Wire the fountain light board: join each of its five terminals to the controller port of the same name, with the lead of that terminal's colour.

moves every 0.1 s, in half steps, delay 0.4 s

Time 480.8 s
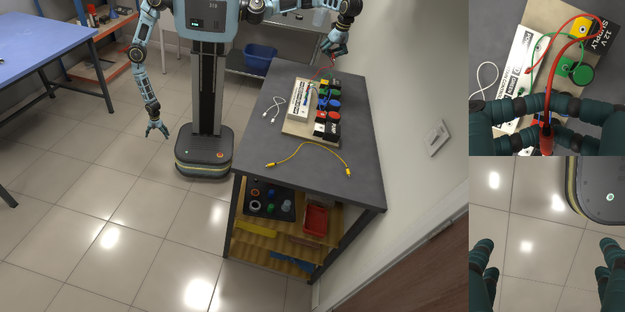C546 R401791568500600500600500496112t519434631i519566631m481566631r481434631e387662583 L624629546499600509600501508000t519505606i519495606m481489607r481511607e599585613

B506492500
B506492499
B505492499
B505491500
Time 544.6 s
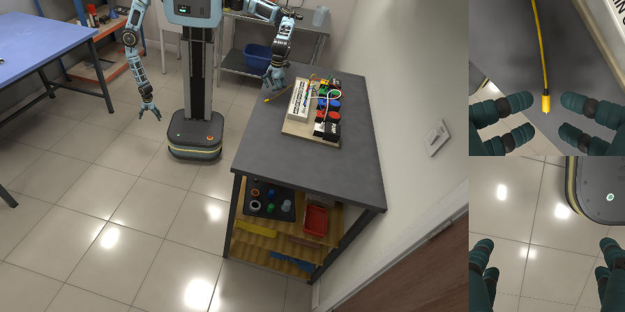C546 R380791613500600500600500495112t519434631i519566631m481566631r481434631e366662628 L564676540503600501560499420023t519520609i519480609m481480609r481520609e576613614

hold
hold
L500516500500502502500
L502532500498504502500
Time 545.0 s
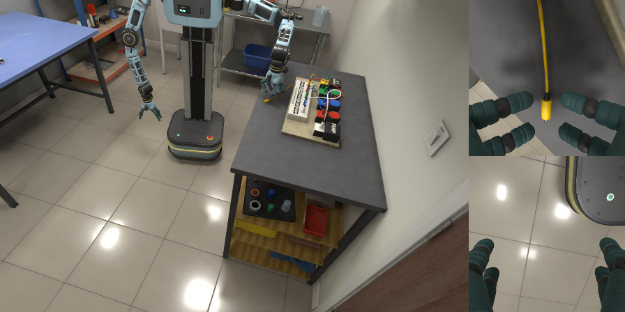C546 R380791613500600500600500495112t519434631i519566631m481566631r481434631e366662628 L563681539501600500562500422023t519520609i519480609m481480609r481520609e575615614

L500546500
L500548500
L500542502500502500500
L500534502
L498526504
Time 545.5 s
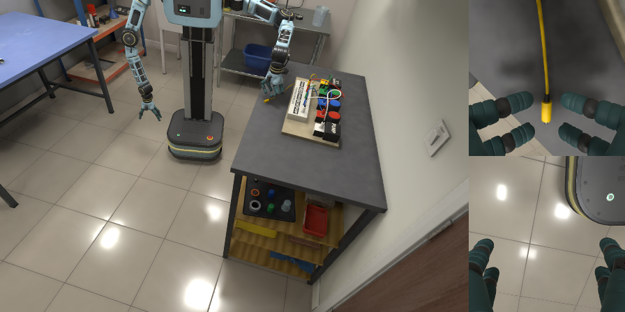C546 R380791613500600500600500495112t519434631i519566631m481566631r481434631e366662628 L563683539500600500562500421023t519520609i519480609m481480609r481520609e575615614

L498520502
L498512502
hold
Lt500500501i500500501
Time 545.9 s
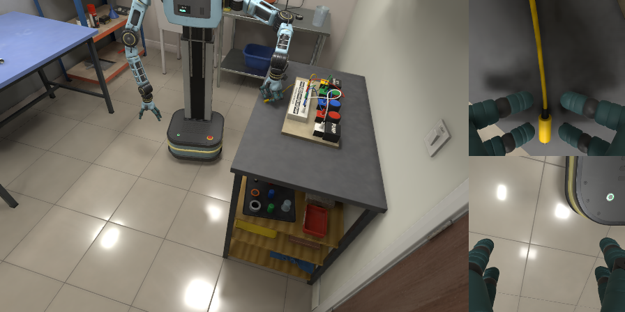C546 R380791613500600500600500495112t519434631i519566631m481566631r481434631e366662628 L563691539499600500560500420023t519520609i519480609m481480609r481520609e574618613

hold
hold
Lt500496501i500504501m500504501r500496501
hold
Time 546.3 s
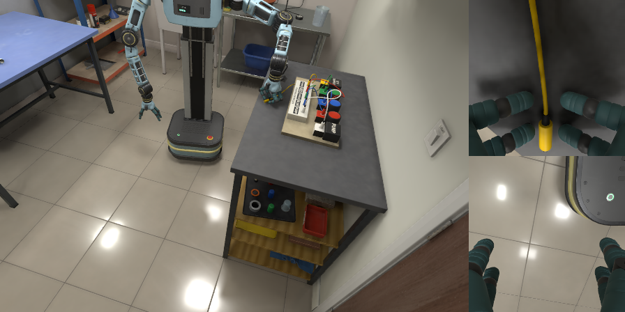C546 R380791613500600500600500495112t519434631i519566631m481566631r481434631e367662628 L563692539500600500560500420023t519520608i519481608m481481608r481519608e574618612

Lt500496501i500504501m500504501r500496501
Lt500496501i500504501m500504501r500496501
Lt500496501i500504501m500504501r500496501
Lt500496501i500504501m500504501r500496501
Lt500496501i500504501m500499501r500501501
Lt500496500i500504500
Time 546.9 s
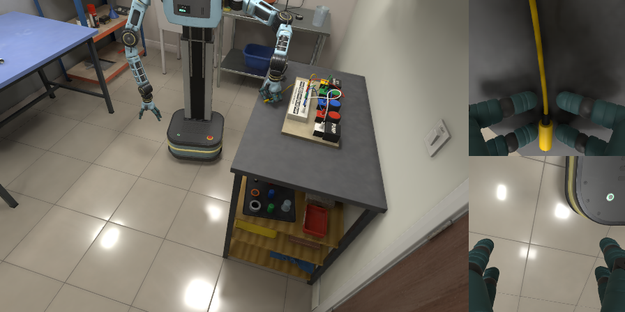C546 R380791613500600500600500495112t519434631i519566631m481566631r481434631e367662628 L563692539500600500560500420015t519516608i519484608m481484608r481516608e574619612

Lt500495500i500505500
Lt500496501i500504501
Lt500496501i500504501m500499501r500501501
Lt500498499i500503498m500504498r500496498
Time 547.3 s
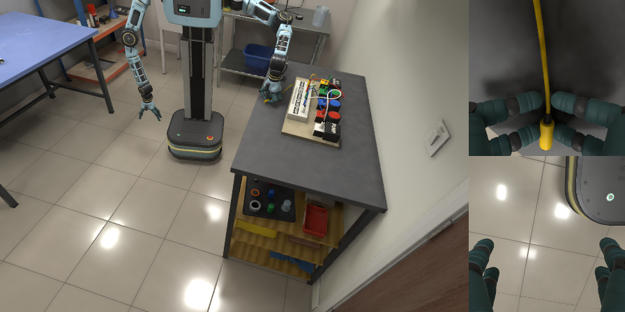C546 R380791613500600500600500495112t519434631i519566631m481566631r481434631e367662628 L563692539500600500560500420006t519511609i519489609m481487609r481513609e574619612

Lt500493494i500511491m500512492r500488492
Lt500489490i500517484m500518485r500482485
L500502502t500488489i500519483m500518484r500481484
L500492504t500489490i500518484m500517485r500482485
L500478502t500489491i500517485m500517486
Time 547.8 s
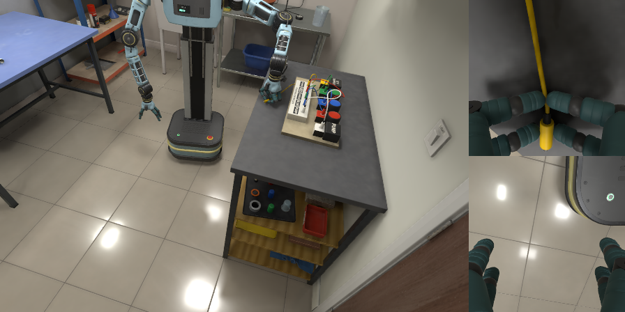C546 R380791613500600500600500495112t519434631i519566631m481566631r481434631e367662628 L563692539500600500560500420000t519507609i519491609m481486609r481514609e574619612

L500462502r500483486
L502434506498500496500
L509404515497500492500
L514382523494504478500
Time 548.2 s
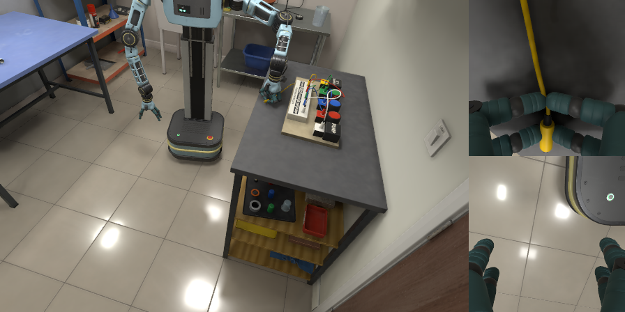C546 R380791613500600500600500495112t519434631i519566631m481566631r481434631e366662628 L563693539500600500560500420000t519506607i519492607m481489607r481511607e574619612

L516374525489506461500
L514376527486510443500
L514378527485510431500
L518380531485512427500
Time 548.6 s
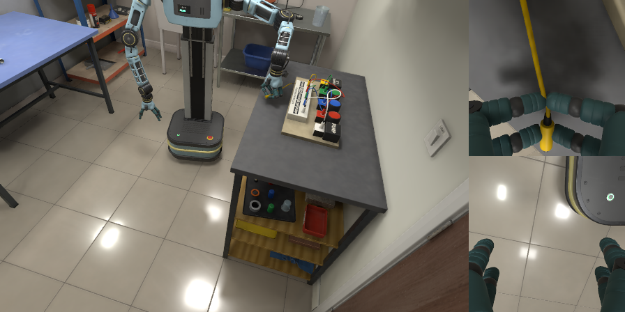C546 R380791613500600500600500495112t519434631i519566631m481566631r481434631e366662628 L564684539501600499560498420000t519506607i519492607m481489607r481512607e575615615

L527384540489512425500
L542398555493512424500
L559416574497512424500
L578444589501512424500
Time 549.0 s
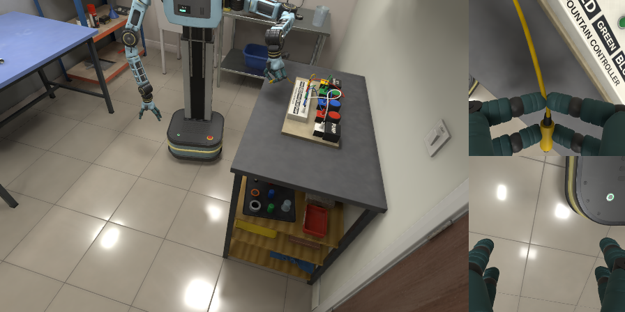C546 R380791613500600500600500495112t519434631i519566631m481566631r481434631e366662628 L567663544528596492553477418000t519506607i519492607m481489607r481512607e578609620

L595468596505512425500
L609486595509514429500e509454600
L618498586515514435500
L624506576520514440500
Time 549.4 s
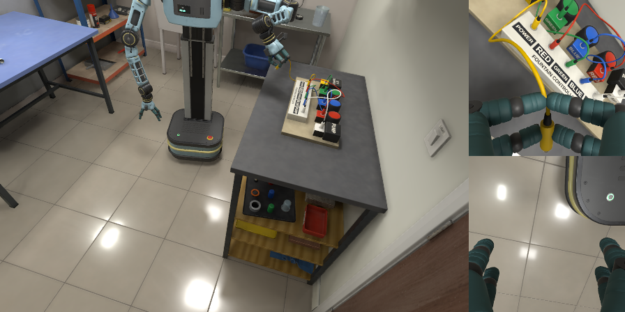C546 R380791613500600500600500495112t519434631i519566631m481566631r481434631e366662628 L574646551564575483532454417000t519506607i519492607m481489607r481512607e580605625

L629510567524514444500
L633512561526516448500
L636512559527518452500
L640512548529520458500
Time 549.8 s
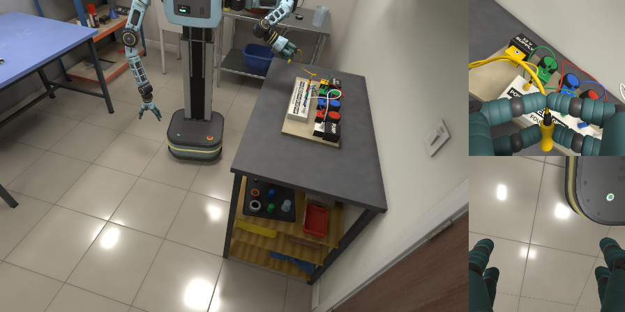C546 R380791613500600500600500495112t519434631i519566631m481566631r481434631e366662628 L592641566587544479505450414000t519506607i519492607m481489607r481512607e582597641

L643510536532522464500e491472515
L637518510532524468500e500494496
L625536483532528472500e508522473
L602560467530528476500
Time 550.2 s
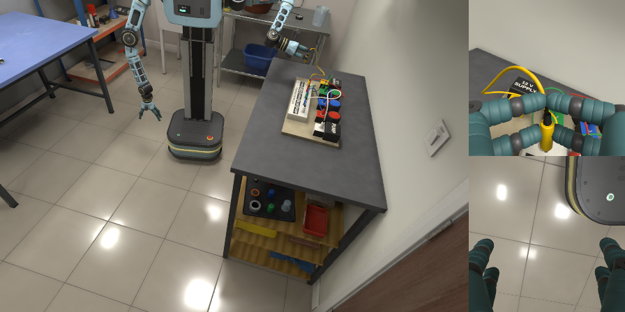C546 R380791613500600500600500495112t519434631i519566631m481566631r481434631e366662628 L614643576595520476484464408000t519506607i519492607m481489607r481512607e580589650

L572582467525524482500
L542584477517518489500
L519570489
L508546495
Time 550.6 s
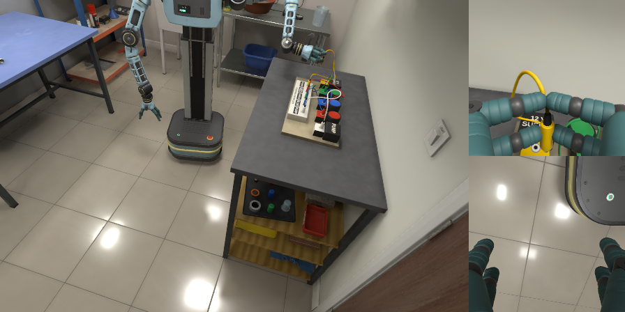C546 R380791613500600500600500495112t519434631i519566631m481566631r481434631e366662628 L637646579594506465466485407000t519506607i519492607m481489607r481512607e579587650

hold
hold
hold
hold
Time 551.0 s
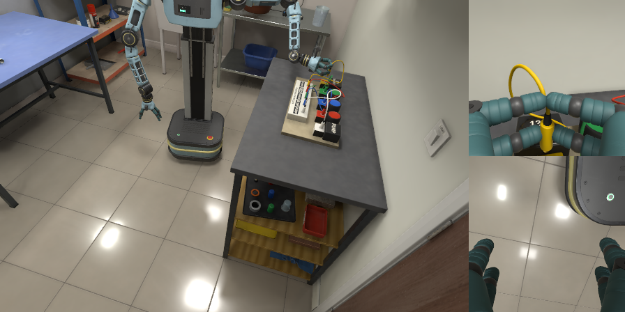C546 R380791613500600500600500495112t519434631i519566631m481566631r481434631e366662628 L647659574589502455455500411000t519506607i519492607m481489607r481512607e582596642

hold
L496508502
L496516504498500500500
L498520504
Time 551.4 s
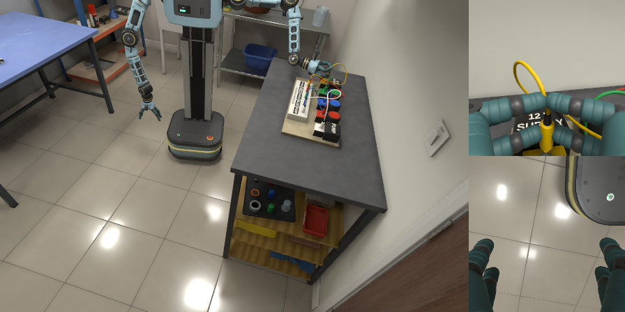C546 R380791613500600500600500495112t519434631i519566631m481566631r481434631e366662628 L647662574589503455455500411000t519506607i519492607m481489607r481512607e582598641

L500516502
L498512502
L498508502
L498506502i500517485
L498504502
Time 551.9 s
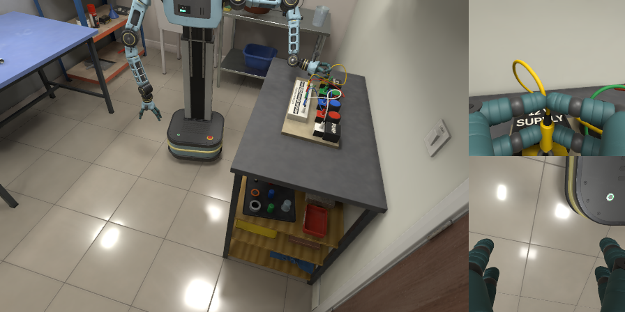C546 R380791613500600500600500495112t519434631i519566631m481566631r481434631e366662628 L647664574589503455455499411000t519506607i519492607m481489607r481512607e582600640

hold
hold
hold
L498508502
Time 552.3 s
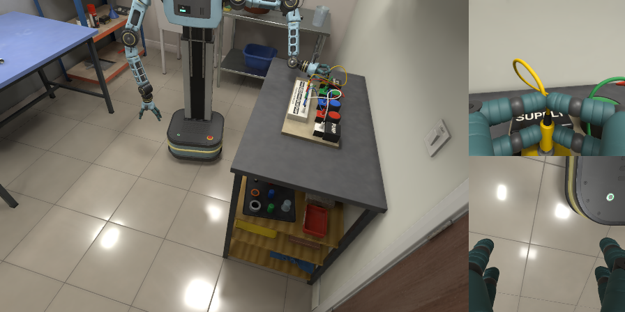C546 R380791613500600500600500495112t519434631i519566631m481566631r481434631e366662628 L647666574589502455455499411000t519506607i519492607m481489607r481512607e582601639

L498516502
L498524500
L498526500
hold
hold
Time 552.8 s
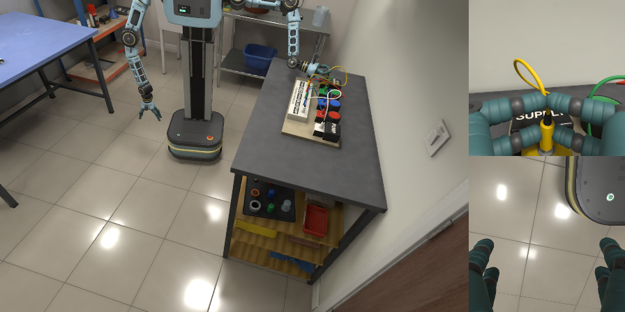C546 R380791613500600500600500495112t519434631i519566631m481566631r481434631e366662628 L647666574589502455455499411000t519506607i519493607m481489607r481512607e582601639

L498516500
hold
hold
L498506500t500491493i500515487m500515488r500484487
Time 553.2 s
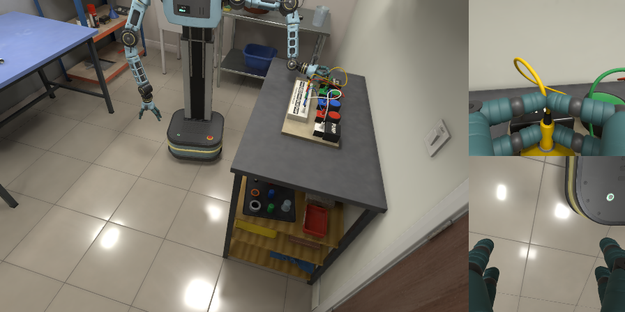C546 R380791613500600500600500495112t519434631i519566631m481566631r481434631e366662628 L647668574589502455455499411000t519506607i519493607m481489607r481512608e582604637

L498500502500500500500t500500498i500505495m500507495r500493494
L498498502t500510501i500493500m500496500r500504499
L496498502t500512502i500488502m500492501r500508501
L488496507t500514502i500486502m500491501r500508501
L477492514t500508502i500490502
L461490523t500503501i500496501m500497501r500503501
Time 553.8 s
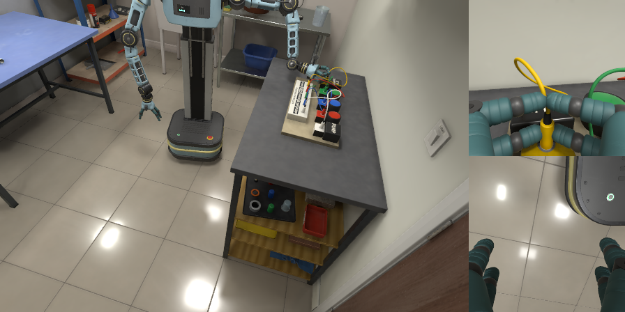C546 R380791613500600500600500495112t519434631i519566631m481566631r481434631e366662628 L647668574589503455455499411000t519506607i519492607m481489608r481512608e582603638

L452488533r500500501
L449488548502500502500t500499500i500501500
L454484561502500504500
L467480568505500508500
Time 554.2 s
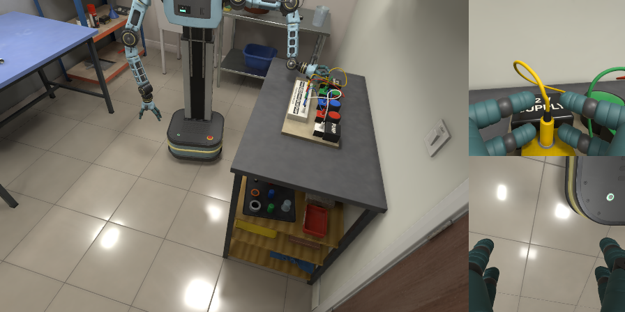C546 R380791613500600500600500495112t519434631i519566631m481566631r481434631e366662628 L646668575589503455455499411024t519520609i519481609m481481609r481519609e582602638

L483474569507500514500e489438545
L497460564512500523500
L502446558516500531500
L503426548519500539500
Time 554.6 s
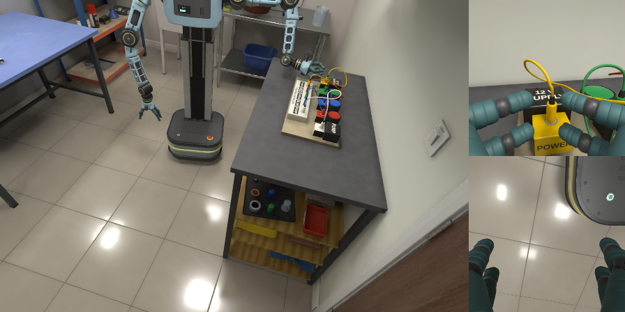C546 R380791613500600500600500495112t519434631i519566631m481566631r481434631e366662628 L638666582589504455455499411024t519520609i519480609m481480609r481520609e582597642

L501410536521498545500
L496394524523500548500
L489384509523500546500
L482380479516502533500e407382484
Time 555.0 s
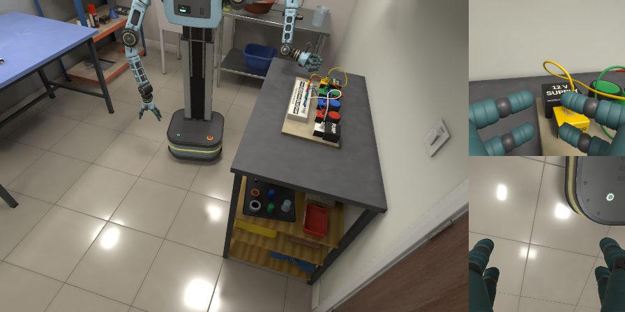C546 R380791613500600500600500495112t519434631i519566631m481566631r481434631e366662628 L636661592588517455455499411024t519520609i519480609m481480609r481519609e579584650

L476384450e436432506
L478396437e468482536
L482412443e490510551
L487432461e497516540
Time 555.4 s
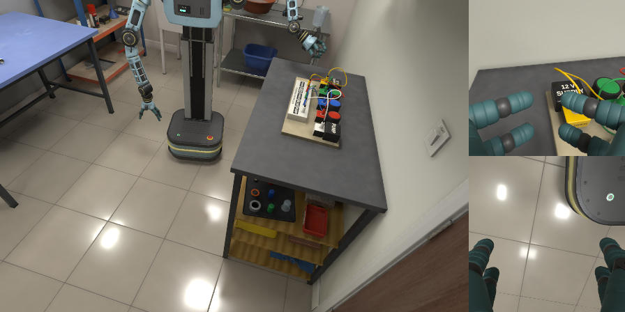C546 R380791613500600500600500495112t519434631i519566631m481566631r481434631e366662628 L636646598581544460456499410024t519520609i519480609m481480609r481519609e566561658

L490450473e500512524
L493470484e501506512
hold
hold
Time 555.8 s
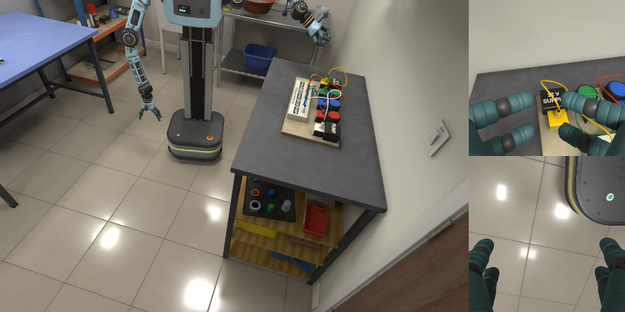C546 R380791613500600500600500495112t519434631i519566631m481566631r481434631e366662628 L633628589577552462456500410024t519520609i519480609m481480609r481519609e557553660

hold
hold
hold
hold
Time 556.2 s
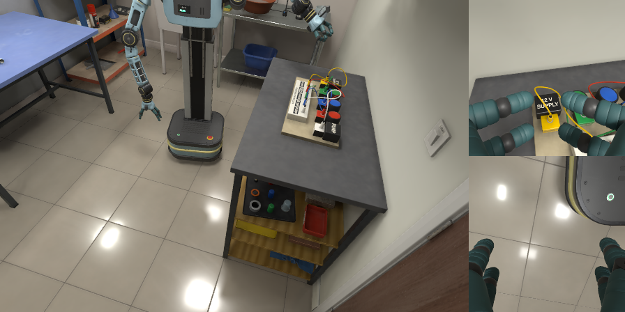C546 R380791613500600500600500495112t519434631i519566631m481566631r481434631e366662628 L632622585577552462455500410024t519520609i519480609m481480609r481519609e557554663

hold
hold
hold
hold
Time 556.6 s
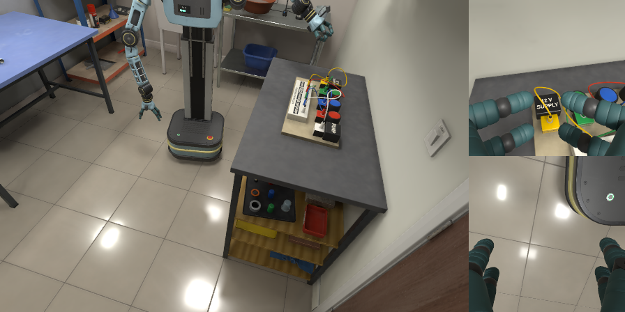C546 R380791613500600500600500495112t519434631i519566631m481566631r481434631e366662628 L632622585577552462455499410024t519520609i519480609m481480609r481519609e557555663

hold
hold
hold
hold
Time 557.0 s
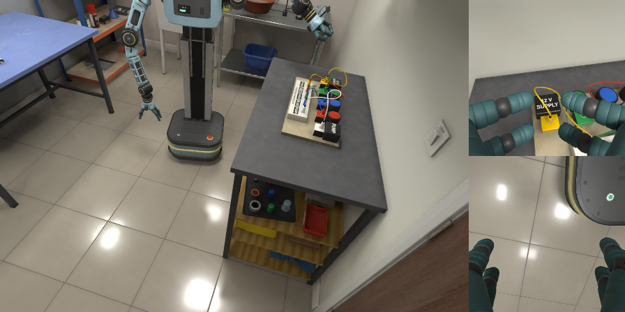C546 R380791613500600500600500495112t519434631i519566631m481566631r481434631e366662628 L632622585577552462455499410024t519520609i519480609m481480609r481519609e557555663

hold
hold
hold
hold
